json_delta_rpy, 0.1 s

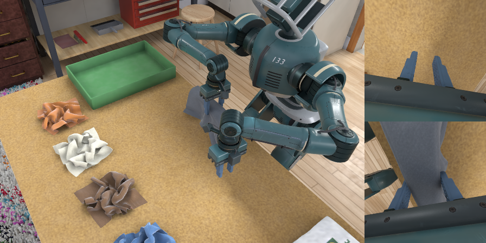R 334 -22 109, -1 0 -100, 100 0 -1, 54. L 496 274 143, 0 0 -100, -100 0 0, 30. Base. Camera 960 788 999, -37 -62 -69, -86 51 1

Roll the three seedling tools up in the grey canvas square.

{"right": {"position": {"x": -16.6, "y": 0.0, "z": 0.3}, "grip": 0.47}}
